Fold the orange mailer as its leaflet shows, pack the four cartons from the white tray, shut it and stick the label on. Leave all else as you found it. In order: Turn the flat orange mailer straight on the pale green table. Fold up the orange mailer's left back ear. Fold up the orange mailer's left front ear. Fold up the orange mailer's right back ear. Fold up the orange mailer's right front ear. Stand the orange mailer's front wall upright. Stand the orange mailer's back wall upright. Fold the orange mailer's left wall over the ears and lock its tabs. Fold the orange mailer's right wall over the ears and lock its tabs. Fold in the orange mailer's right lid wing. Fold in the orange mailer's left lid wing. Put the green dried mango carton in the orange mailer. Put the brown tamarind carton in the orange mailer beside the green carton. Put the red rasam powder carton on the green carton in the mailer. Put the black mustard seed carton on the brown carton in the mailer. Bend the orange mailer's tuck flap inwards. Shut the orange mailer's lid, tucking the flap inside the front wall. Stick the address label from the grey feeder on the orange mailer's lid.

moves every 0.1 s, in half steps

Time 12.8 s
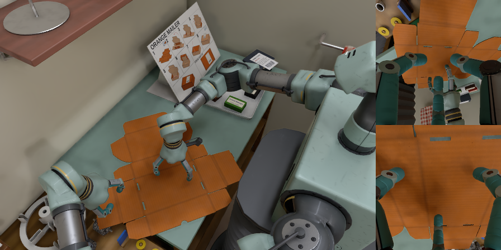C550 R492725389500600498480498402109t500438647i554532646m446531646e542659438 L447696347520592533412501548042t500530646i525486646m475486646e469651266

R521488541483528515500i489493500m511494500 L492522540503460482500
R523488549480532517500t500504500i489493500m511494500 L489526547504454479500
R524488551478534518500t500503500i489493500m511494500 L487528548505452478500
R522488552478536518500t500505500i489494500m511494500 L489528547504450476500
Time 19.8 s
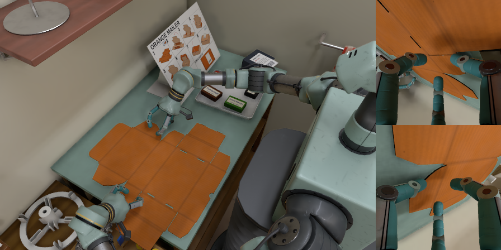C550 R472727436451577459440436451043t500470647i526515647m474515647e572677453 L455727358526574562456566439043t500530647i525486646m475486646e484685267

hold
R504494495499498503500 L503500498
R516464481500496500500t500496501 L498488497501500497500
R533434461500494500500 L492474495500502496500
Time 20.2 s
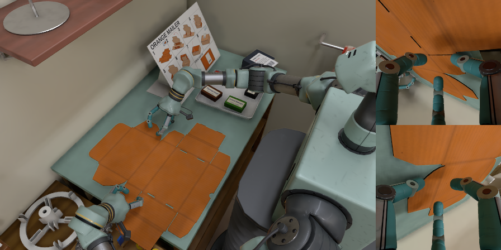C550 R473726435451577459441436451046t500467647i526515647m474515647e572677453 L455727358527574562456567439043t500531647i525486646m475486646e484685267

R548428429503486498500t500500501 L485466495503502493500t500505501
R562446401505480497500t500503500 L481464495505502490500t500501500
R569468378506474494500t500504500 L480470494508502486500t500496499
R570482368506472494500 L478474495509502485500t500495499
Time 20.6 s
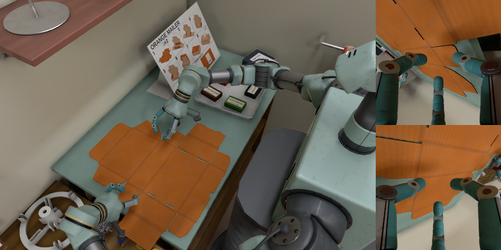C550 R482718421457579456445438443044t500469647i526515647m474515647e577674457 L452722358531571563459570442045t500533647i525486646m475486646e482683268

R569488364506470494500 L480478494508502483500
R569490364506470494500 L481478495508502483500
R571490363506470494500 L481478495508502483500
R568490370506472494500 L484480496509502485500
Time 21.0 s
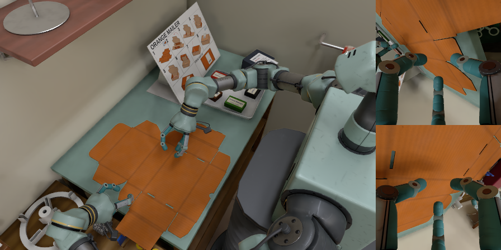C550 R492717400466582453453442434044t500470647i526515647m474515647e577675457 L449719357538565566466576445043t500530647i525486646m475486646e480680271

R551490403504478495500 L486484497507502489500
hold
R514496477
hold
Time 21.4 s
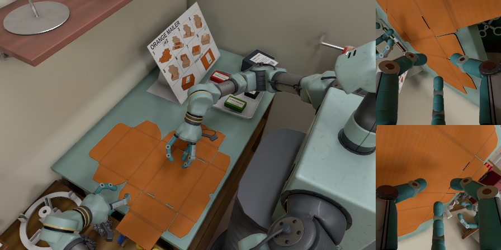C550 R497716390471583452457444429044t500470647i526515647m474515647e574676455 L447718357541561567468579447043t500530647i525486646m475486646e479679273

hold
hold
R504528500 L504508502
R504556500 L503520505
R504574500 L502532508
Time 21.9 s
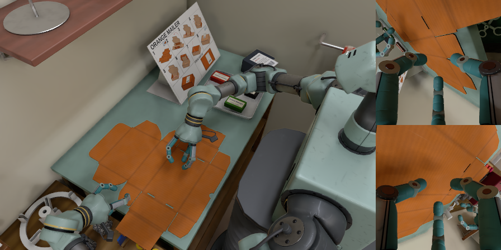C550 R497719390471583452457444429044t500470647i526515647m474515647e575678454 L447719357541561567468579447043t500530647i525486646m475486646e479679273

R504572500 L502534511
R503556501 L502526508
R502544499e504516491
hold
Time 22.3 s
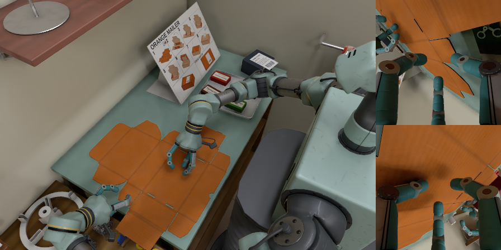C550 R497728391471583452457444429040t500475645i526515647m474515647e577682452 L447723358541561567468579447043t500530647i525486646m475486646e479681276

Rt500494502
R501516495500500500500t500490503
Rt500487504
R501512495t500485505
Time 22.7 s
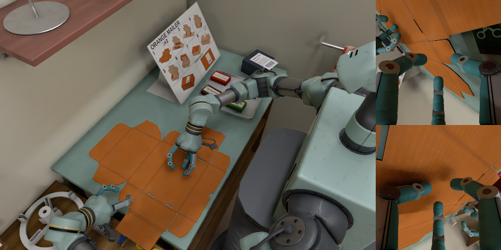C550 R498729391471583452457444429037t500480642i526515647m474515647e576682452 L447724358541561567468579447043t500530647i525486646m475486646e479681276

Rt500483506
Rt500481507
Rt500479507
Rt500477507 L500496500
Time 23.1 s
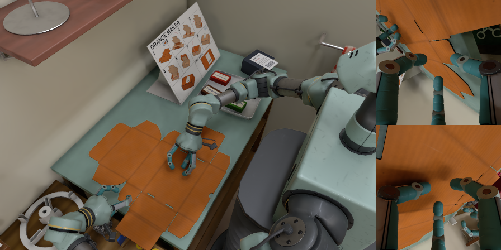C550 R497729391471583453457444429038t500478643i526515647m474515647e576682452 L447723358541561567468579447043t500530647i525486646m475486646e479681276

Rt500476507 L497498499
Rt500475507
Rt500473507 L500498500
Rt500472506
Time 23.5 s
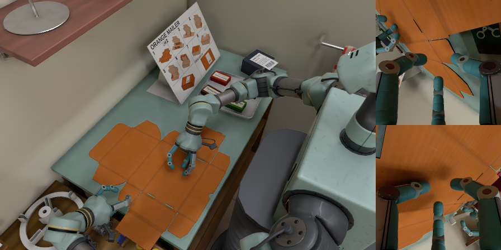C550 R497728391471583453457444429039t500477644i526515647m474515647e576681452 L447723358541561567468579447043t500530647i525486646m475486646e479681276

Rt500471506
Rt500470506
hold
Rt500470505 L501504502
Rt500470505 L499514503
Rt500469505 L501522506
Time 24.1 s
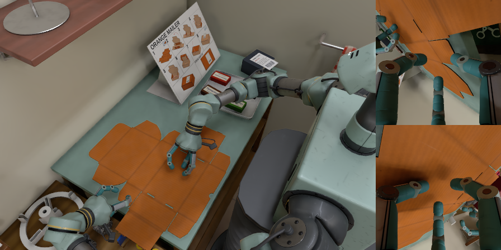C550 R497728390471583452457444429041t500475645i526515647m474515647e576681452 L447724358541561567468579447043t500530647i525486646m475486646e479681276

L502522508
L506516510
L507508512
Rt500469505 L511504514
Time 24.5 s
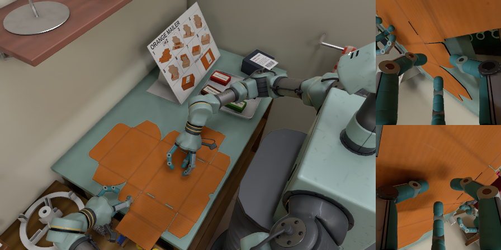C550 R497728390471583452457444429041t500474645i526515647m474515647e576681452 L447727359541561568468579448041t500528646i525486646m475486646e480682278

L513502518
L510496517
L509490515t500504501
Rt500469505 L508482514
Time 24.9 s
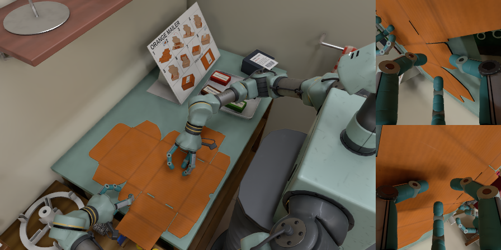C550 R497728390471583453457444429041t500474645i526515647m474515647e576681452 L448727361541562567468579447042t500529646i525486646m475486646e480682278

L508476514
L508470514
L511464514
L513458518t500496499
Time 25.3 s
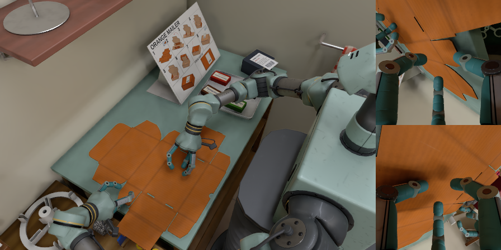C550 R497728390471583453457444429041t500474645i526515647m474515647e576681452 L449723362540562567468578447046t500536648i525486646m475486646e479682278

Rt500469505 L515456521t500494499
L511464514t500492498
L501480497t500491498
L492512484t500491498
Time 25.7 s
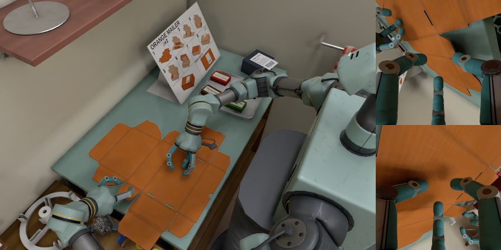C550 R497728390471583453457444429041t500474645i526515647m474515647e576681452 L450718363540562567468578447044t500531646i525486646m475486646e479680277

L488546477t500494499
L491560485t500500501
L503548505t500503501
Rt500468505 L514516522
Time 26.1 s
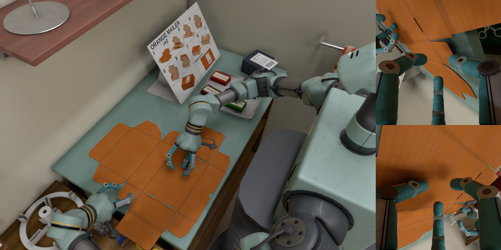C550 R497728390470583452457444429041t500474645i526515647m474515647e576681452 L448725361541561568468579448041t500528646i525486646m475486646e479682278

L517474527
L523444533e498498504
L528428542
Rt500469504 L537430553t500493499
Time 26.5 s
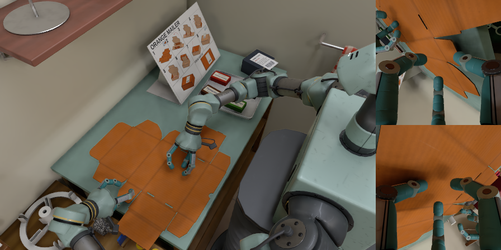C550 R497728390471583453457445429042t500472645i526515647m474515647e576681453 L449720363540562567468578447046t500535647i525486646m475486646e479681278

L544440565t500492499
L544456569t500497499
Rt500470505 L544472572
Rt500470505 L545494573t500502500
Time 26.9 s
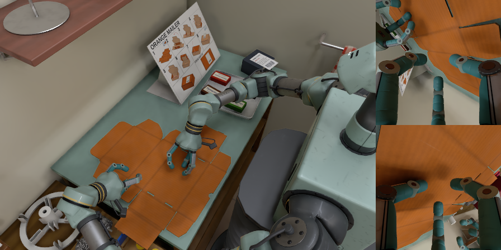C550 R497728391471583453457444429042t500472644i526515647m474515647e576681452 L456713374541562567468579447042t500528646i525486646m475486646e479682282

L544516572
Rt500471505 L540534565
L533548555
L525554541
